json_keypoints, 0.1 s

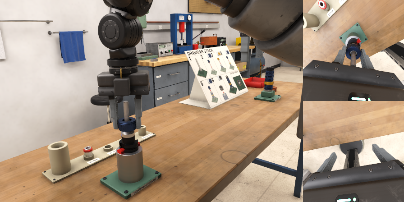R 330 -121 1072, 0 0 -100, 0 -100 0, 110. L 455 305 953, 0 0 -100, -77 -64 0, 42. Base. Camera 46 660 1154, 65 -71 -27, -74 -67 -4
{"right": {"points": [329.7, -121.3, 1192.0, 329.6, -56.3, 1072.1, 329.7, -186.3, 1072.0]}, "left": {"points": [455.0, 304.5, 1072.6, 431.4, 284.9, 952.5, 479.0, 324.5, 952.7]}, "base": [0.0, 0.0, 0.000]}

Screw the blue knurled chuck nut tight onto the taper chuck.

{"right": {"points": [330.1, -120.8, 1192.3, 330.1, -55.7, 1072.3, 330.1, -185.7, 1072.3]}, "left": {"points": [455.1, 306.1, 1071.4, 430.9, 302.2, 951.3, 480.0, 310.2, 951.5]}}
